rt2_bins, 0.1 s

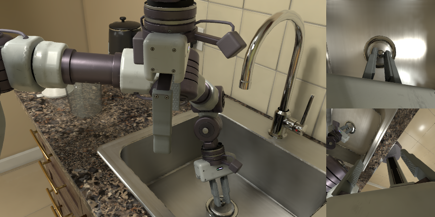R 438 86 1164, 0 0 -100, 0 -100 0, 104. L 569 311 755, 26 -36 -89, -88 -47 -6, 19. Camera 483 -274 1397, -13 86 -50, 99 15 0

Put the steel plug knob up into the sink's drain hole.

0 128 128 128 128 128 128 0 128 128 128 128 128 128 255
